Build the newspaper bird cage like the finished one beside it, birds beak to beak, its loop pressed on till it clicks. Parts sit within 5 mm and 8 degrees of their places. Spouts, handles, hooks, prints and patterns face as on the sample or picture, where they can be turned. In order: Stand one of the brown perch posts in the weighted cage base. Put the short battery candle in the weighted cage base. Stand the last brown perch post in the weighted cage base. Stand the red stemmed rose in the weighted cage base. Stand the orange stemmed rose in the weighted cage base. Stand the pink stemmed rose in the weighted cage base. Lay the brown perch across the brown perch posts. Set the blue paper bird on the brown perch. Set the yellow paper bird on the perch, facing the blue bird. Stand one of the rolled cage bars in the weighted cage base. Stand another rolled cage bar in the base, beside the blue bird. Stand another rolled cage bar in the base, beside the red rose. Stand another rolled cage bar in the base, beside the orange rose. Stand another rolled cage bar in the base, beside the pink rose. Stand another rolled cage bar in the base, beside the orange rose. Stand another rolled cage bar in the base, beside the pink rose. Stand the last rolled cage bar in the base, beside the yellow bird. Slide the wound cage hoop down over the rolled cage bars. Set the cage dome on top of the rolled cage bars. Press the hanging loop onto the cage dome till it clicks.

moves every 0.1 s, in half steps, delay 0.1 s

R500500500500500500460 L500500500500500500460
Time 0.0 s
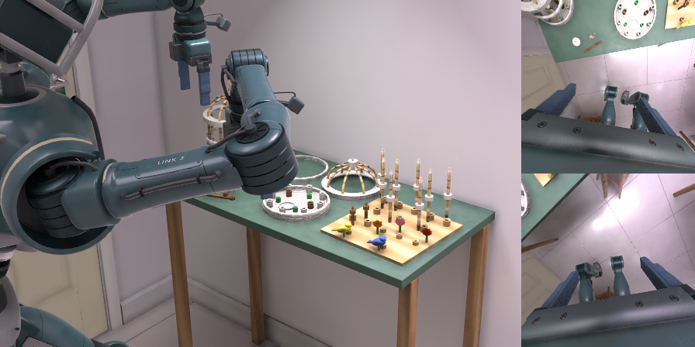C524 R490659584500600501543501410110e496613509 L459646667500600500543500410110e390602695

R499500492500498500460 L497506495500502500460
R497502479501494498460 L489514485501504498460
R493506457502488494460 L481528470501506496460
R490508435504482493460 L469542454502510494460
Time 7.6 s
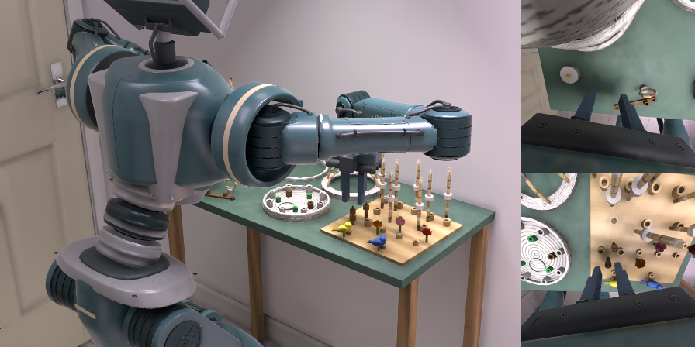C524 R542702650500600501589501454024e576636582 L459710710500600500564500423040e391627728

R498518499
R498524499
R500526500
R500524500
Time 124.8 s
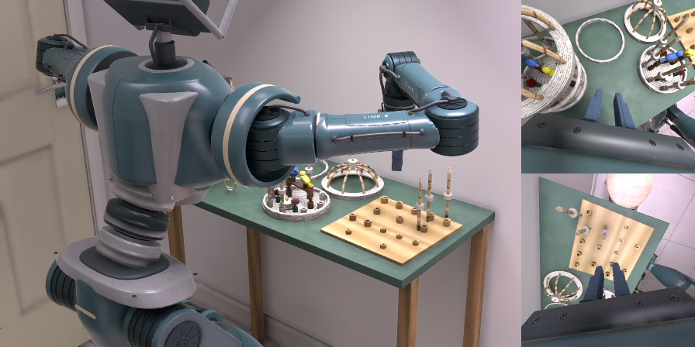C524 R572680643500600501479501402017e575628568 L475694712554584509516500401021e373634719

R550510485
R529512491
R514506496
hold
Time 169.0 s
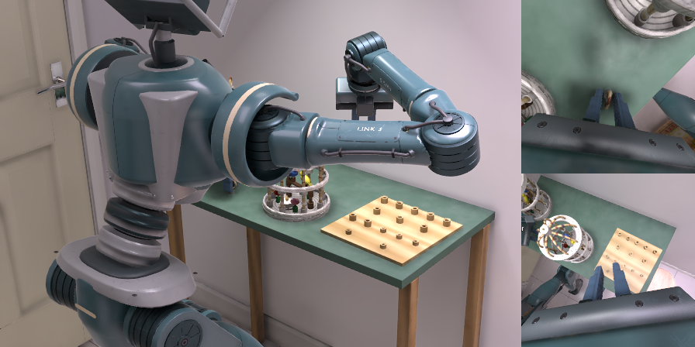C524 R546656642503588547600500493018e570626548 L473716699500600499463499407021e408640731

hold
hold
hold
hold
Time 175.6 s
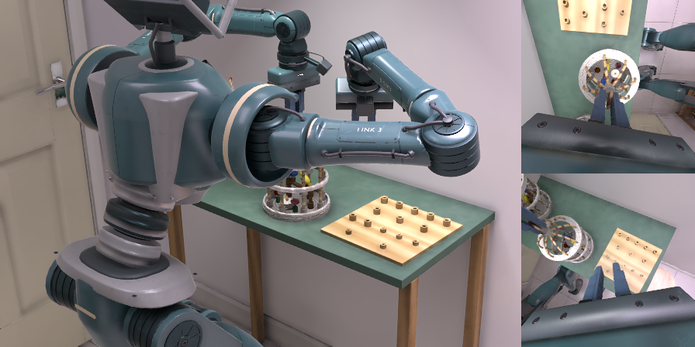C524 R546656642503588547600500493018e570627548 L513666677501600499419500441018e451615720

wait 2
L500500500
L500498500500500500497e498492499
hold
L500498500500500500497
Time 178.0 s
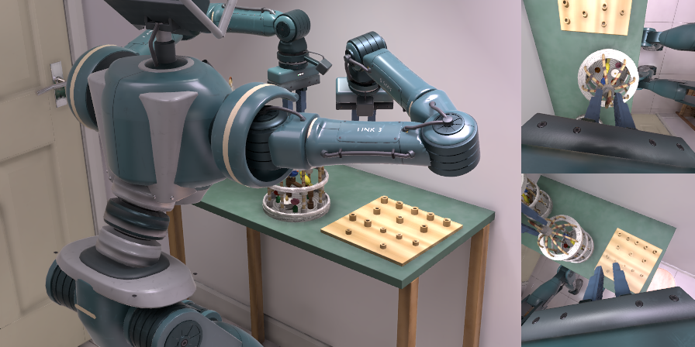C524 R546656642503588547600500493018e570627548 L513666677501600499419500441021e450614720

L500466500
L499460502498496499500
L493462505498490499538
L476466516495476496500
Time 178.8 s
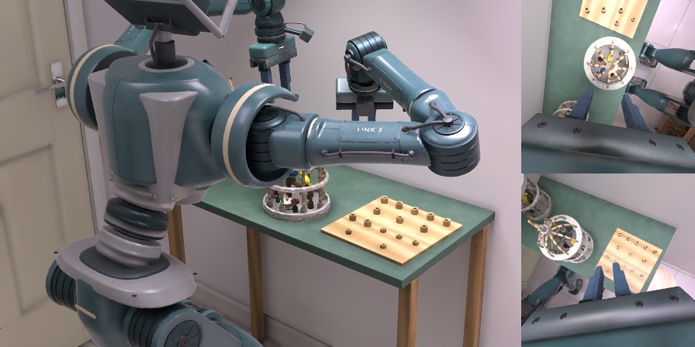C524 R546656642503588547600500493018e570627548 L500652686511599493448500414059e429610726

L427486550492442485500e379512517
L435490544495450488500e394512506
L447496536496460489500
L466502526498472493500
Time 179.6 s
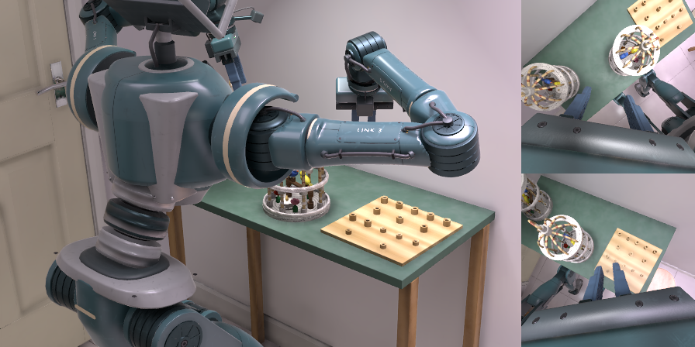C524 R546656642503588547600500493018e570627548 L483651697526597497493499400059e401615728

hold
hold
hold
hold
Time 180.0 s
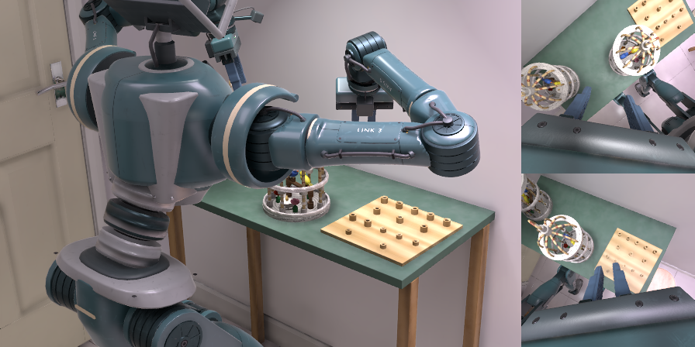C524 R546656642503588547600500493018e570627548 L483651697526597497493499400059e401615728

hold
hold
hold
hold
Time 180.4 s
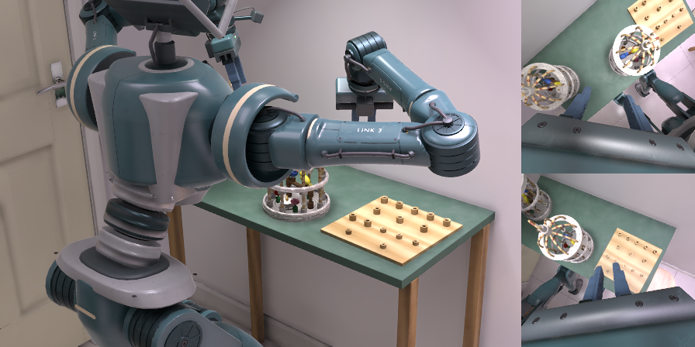C524 R546656642503588547600500493018e570627548 L483651697526597497493499400059e401615728

done
